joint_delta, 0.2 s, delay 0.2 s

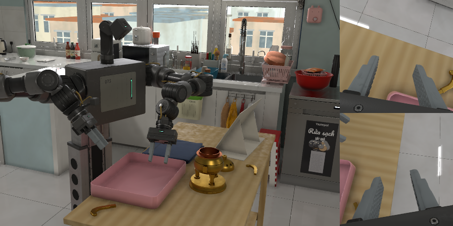R joints 138 77 -121 132 -57 0 -77, 486 -363 346, 58 33 -74, 64 -75 17, 40. L joints 92 0 -88 87 -57 -14 -67, 557 -157 248, 30 -54 -79, -87 -49 0, 51. Torso joints 770. Base. Camera 1529 -1134 842, -66 70 -28, 73 69 2

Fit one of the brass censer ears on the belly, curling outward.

R500499500500500500501500 L507615499528482564436489 B500500500
